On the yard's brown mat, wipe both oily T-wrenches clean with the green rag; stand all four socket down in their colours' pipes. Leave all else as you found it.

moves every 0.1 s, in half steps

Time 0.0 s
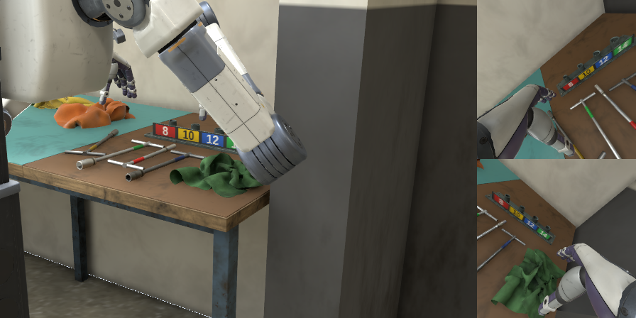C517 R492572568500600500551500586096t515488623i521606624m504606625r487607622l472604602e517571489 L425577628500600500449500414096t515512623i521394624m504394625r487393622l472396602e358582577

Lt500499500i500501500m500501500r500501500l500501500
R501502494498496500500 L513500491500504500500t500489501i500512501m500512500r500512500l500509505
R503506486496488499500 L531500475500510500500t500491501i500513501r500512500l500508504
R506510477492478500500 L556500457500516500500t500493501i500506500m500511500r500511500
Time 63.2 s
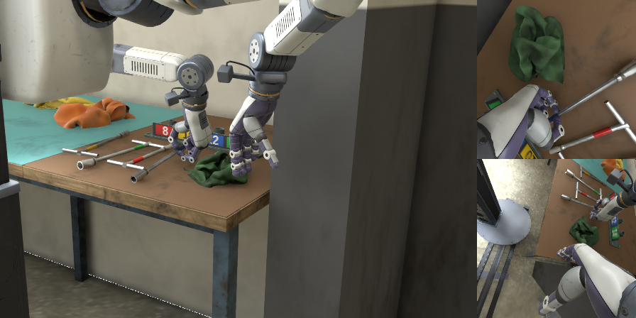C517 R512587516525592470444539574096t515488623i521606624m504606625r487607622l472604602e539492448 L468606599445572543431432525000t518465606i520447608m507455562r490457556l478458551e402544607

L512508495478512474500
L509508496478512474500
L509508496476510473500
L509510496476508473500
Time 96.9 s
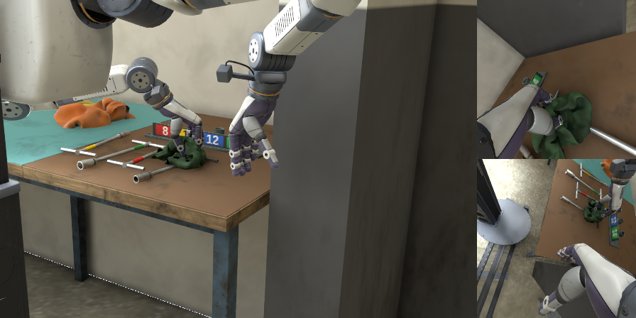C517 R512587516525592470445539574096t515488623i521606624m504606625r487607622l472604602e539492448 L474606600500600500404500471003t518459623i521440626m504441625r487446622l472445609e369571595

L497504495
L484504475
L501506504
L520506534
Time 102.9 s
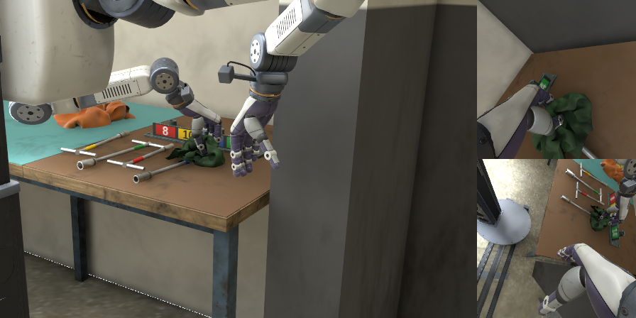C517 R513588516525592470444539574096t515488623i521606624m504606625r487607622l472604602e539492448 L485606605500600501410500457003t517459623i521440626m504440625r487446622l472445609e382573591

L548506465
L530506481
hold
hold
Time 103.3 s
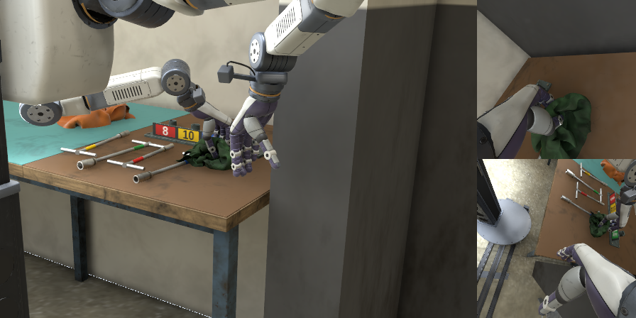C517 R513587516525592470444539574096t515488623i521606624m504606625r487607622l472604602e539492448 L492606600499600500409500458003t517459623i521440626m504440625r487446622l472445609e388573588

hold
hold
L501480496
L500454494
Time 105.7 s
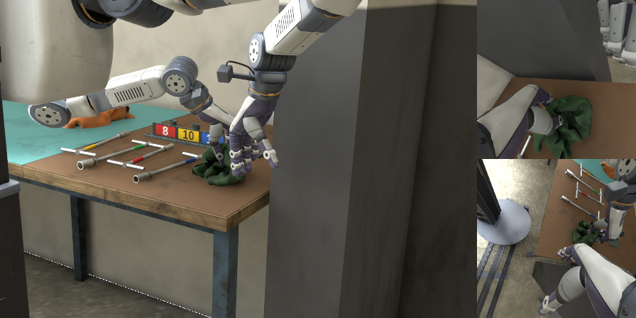C517 R512587516525592470445539574096t515488623i521606624m504606625r487607622l472604602e539492448 L498600569500600500404500473003t518459623i521440626m504440625r487446622l472445609e396573584

L488426515500516500500
L482412522500522500500
L473408534500526500500
L461418546500526500500e476456560
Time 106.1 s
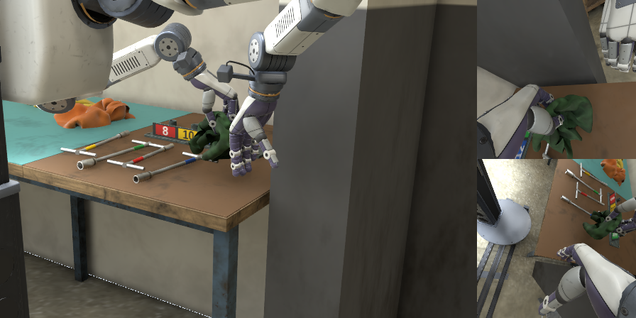C517 R512587516525592470444539574096t515488623i521606624m504606625r487607622l472604602e539492448 L493582575500600500401500489003t518459623i521440626m504440625r487446622l472445609e396566593

L447442561500526500500e454462558
L438464573498526501500
L433484578498524501500
L432496580500522500500
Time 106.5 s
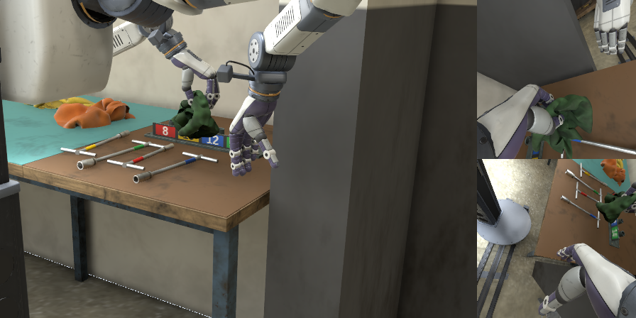C517 R512587516525592470445539574096t515488623i521606624m504606625r487607622l472604602e539492448 L479575590500600500400500508003t518459623i521440626m504441625r487446622l472445609e383559604

L432502582500522500500
L432500580500522500500
L432500582500522500500
L432502582500522502500
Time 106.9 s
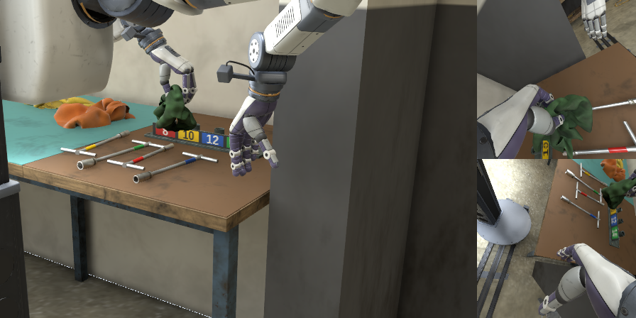C517 R512587516525592470445539574096t515488623i521606624m504606625r487607622l472604602e539492448 L464575608501600500403501524003t519458623i521440626m504441625r487446622l472445609e367556609

L432502580500520502500
L432500582500522500500
L432500580500522500500
L432500582500522502500l500501500
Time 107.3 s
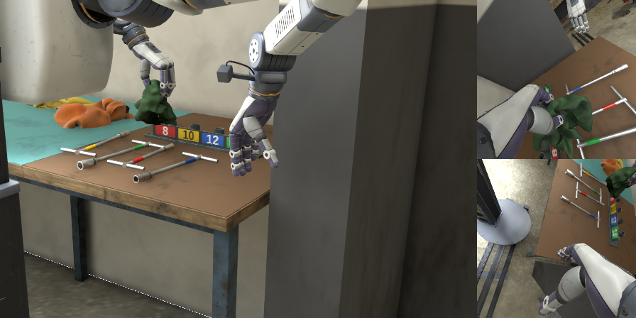C517 R512587516525592470445539574096t515488623i521606624m504606625r487607622l472604602e539492448 L451575623501600500407501538003t519458623i521440626m504441625r488447622l472445609e356551612

L432500580500522500500
L432502580500522500500
L432506580500522500500
L432512580500522502500
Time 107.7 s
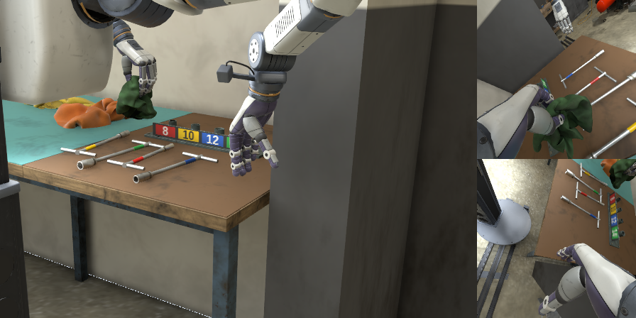C517 R512587516525592470445539574096t515488623i521606624m504606625r487607622l472604602e539492448 L434576643501600499416501554003t519458623i521440626m504441625r488447622l472446609e351546613

L441532572501524502500
L449558561502524500500
L462582544502522500500
L474592530502520500500
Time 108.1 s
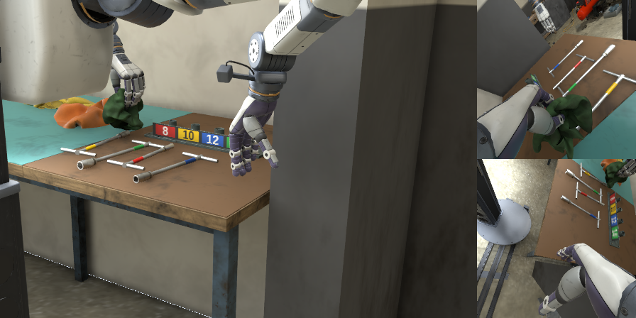C517 R512587516525592470445539574096t515488623i521606624m504606625r487607622l472604602e539492448 L424589655501600500426501567003t520458623i521440626m504441625r488447622l472446609e354545614

L482588520500518500500
L488576514500514502500
L494556509
L499536504502502500500
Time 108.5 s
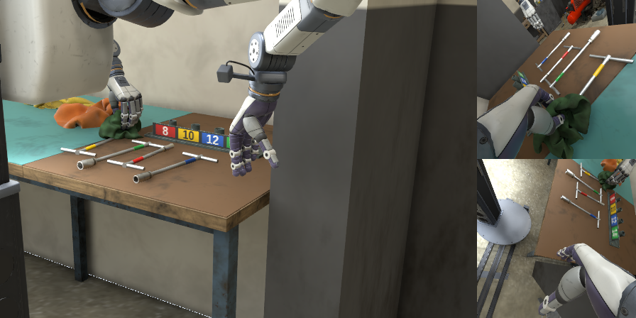C517 R512587516525592470445539573096t515488623i521606624m504606625r487607622l472604602e539492448 L422604657500600499432501573002t520458623i521440626m504441624r488447622l472446609e361548614

L500520500
hold
hold
hold
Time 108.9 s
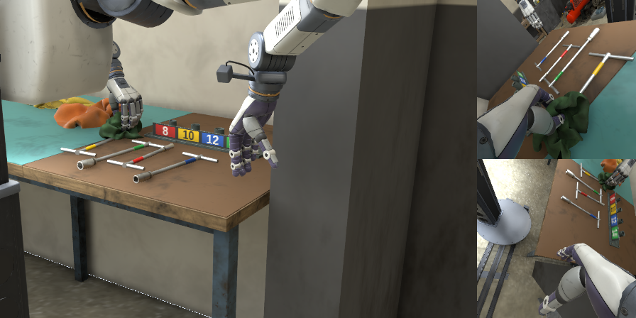C517 R512587516525592470445539574096t515488623i521606624m504606625r487607622l472604602e539492448 L422604657501600500432501573002t520458623i521440626m504442624r488447622l472446609e361548614

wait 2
L498512500
L498514500
L505510512
L509508523499498504500
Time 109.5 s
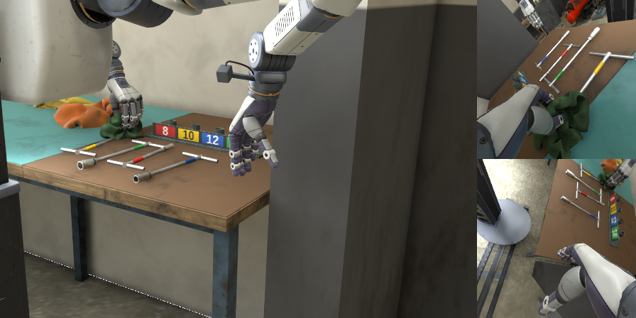C517 R512587516525592470445539574096t515488623i521606624m504606625r487607622l472604602e539492448 L422604658501600500432501573002t520458623i521440626m504442624r488447622l472446609e363548614

L496508493
L478508455
L488506482500500500500
L512502532
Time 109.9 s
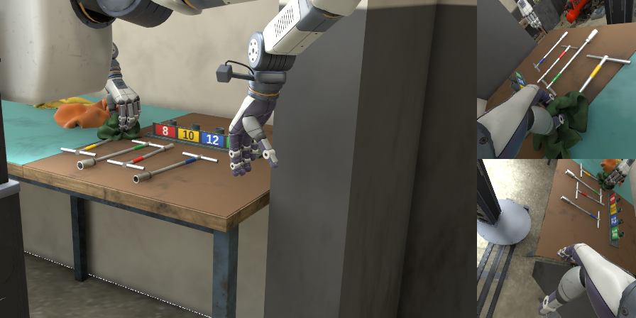C517 R512587516525592470445539574096t515488623i521606624m504606625r487607622l472604602e539492448 L421605655500600500431500573002t520458623i521440626m504442624r488447622l472446609e359549613

L509504515
L489506464
L491504485
L511502532500500500500
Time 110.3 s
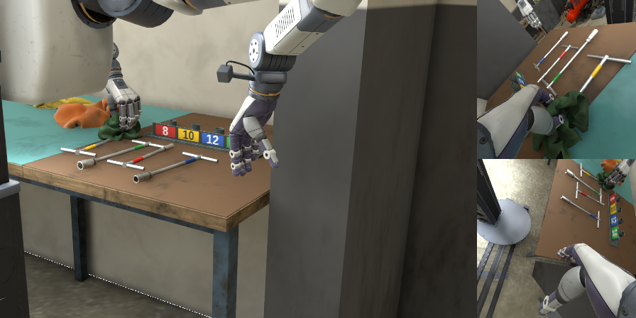C517 R512587516525592470445539574096t515488623i521606624m504606625r487607622l472604602e539492448 L421605655500600500431500573002t520458623i521440626m504441624r488447622l472446609e359550613

L507504512
L488506466
L489504485
L511502532
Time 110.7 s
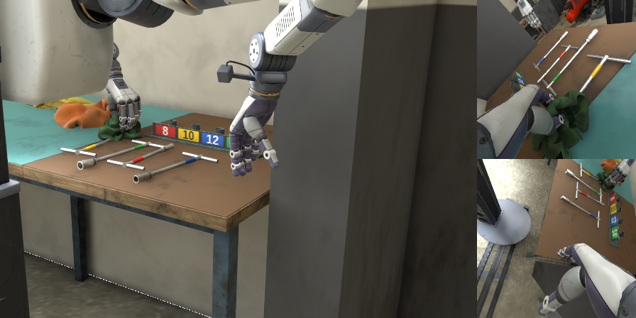C517 R512587516525592470445539574096t515488623i521606624m504606625r487607622l472604602e539492448 L421605657500600500432500573002t520458623i521440626m504441624r488447622l472446609e359550613

L507504514
L487506464
L489504485
L510502534
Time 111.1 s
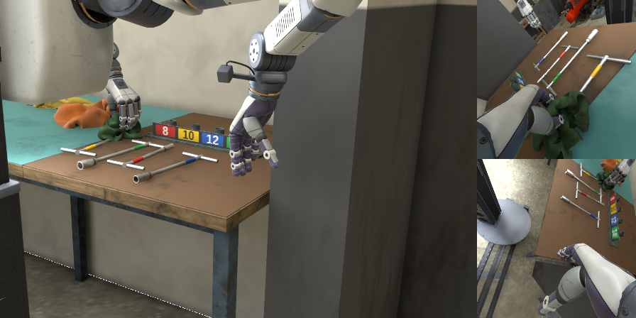C517 R512587516525592470445539574096t515488623i521606624m504606625r487607622l472604602e539492448 L421605655499600500432499573002t520458623i521440626m504441624r488447622l472446609e359550612

L507504514
L487506464
L489504485
L510502534
